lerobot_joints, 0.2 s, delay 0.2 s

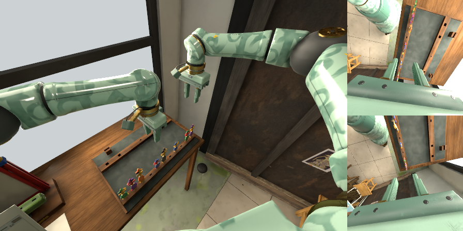R joints 107 37 -109 80 -107 98 -108, 529 -242 346, 1 0 -100, 88 48 1, 40. L joints 93 4 -95 85 123 -103 52, 420 -45 297, 1 0 -100, 88 48 1, 40. Torso joints 487. Base. Camera 104 -25 689, 69 -22 -69, -31 -95 0
{"right_j1.pos": 106.7, "right_j2.pos": 37.0, "right_j3.pos": -109.1, "right_j4.pos": 80.3, "right_j5.pos": -106.7, "right_j6.pos": 98.2, "right_j7.pos": -108.0, "right_grip.pos": 36, "left_j1.pos": 92.8, "left_j2.pos": 3.6, "left_j3.pos": -95.2, "left_j4.pos": 84.8, "left_j5.pos": 123.0, "left_j6.pos": -102.7, "left_j7.pos": 51.6, "left_grip.pos": 36, "t1.pos": 486.9, "forward.pos": 0.0, "left.pos": 0.0, "turn_left.pos": 0.0}

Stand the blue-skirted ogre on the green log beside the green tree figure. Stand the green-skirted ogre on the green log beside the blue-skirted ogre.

{"right_j1.pos": 97.8, "right_j2.pos": 36.9, "right_j3.pos": -109.1, "right_j4.pos": 80.2, "right_j5.pos": -108.9, "right_j6.pos": 89.3, "right_j7.pos": -103.1, "right_grip.pos": 37, "left_j1.pos": 83.5, "left_j2.pos": 3.1, "left_j3.pos": -98.3, "left_j4.pos": 82.0, "left_j5.pos": 111.5, "left_j6.pos": -96.3, "left_j7.pos": 47.9, "left_grip.pos": 36, "t1.pos": 486.8, "forward.pos": -0.1, "left.pos": -0.2, "turn_left.pos": 0.0}
